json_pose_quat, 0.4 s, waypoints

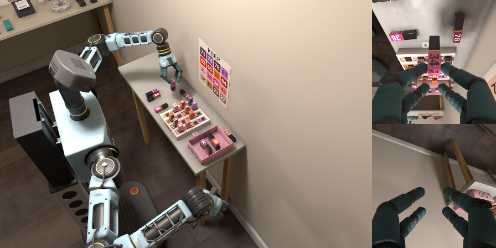R 374 -432 186, 41 22 -88, -48 88 0, 27, tips 19 -22 131, 19 21 131, -19 21 131, -19 -21 131. L 499 235 155, 4 -47 -88, 100 9 0, 18, tips 19 17 131, 19 -17 131, -19 -15 130, -19 14 130. Base. Camera 123 -836 1228, 23 58 -78, 91 -42 -4
{"right": {"position": [0.374, -0.432, 0.186], "rotation": [0.233, -0.238, 0.941, 0.059], "gripper": 0.027, "thumb": [0.019, -0.022, 0.131], "index": [0.019, 0.021, 0.131], "middle": [-0.019, 0.021, 0.131], "ring": [-0.019, -0.021, 0.131]}, "left": {"position": [0.499, 0.235, 0.155], "rotation": [0.180, 0.656, 0.715, -0.163], "gripper": 0.018, "thumb": [0.019, 0.017, 0.131], "index": [0.019, -0.017, 0.131], "middle": [-0.019, -0.015, 0.130], "ring": [-0.019, 0.014, 0.130]}, "base": [0.000, 0.000, 0.000]}

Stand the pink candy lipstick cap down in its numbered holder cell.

{"right": {"rotation": [0.233, -0.238, 0.941, 0.060]}, "left": {"position": [0.474, 0.119, 0.184], "rotation": [0.202, 0.639, 0.720, -0.180], "gripper": 0.015, "thumb": [0.019, 0.016, 0.131], "index": [0.019, -0.015, 0.131]}}
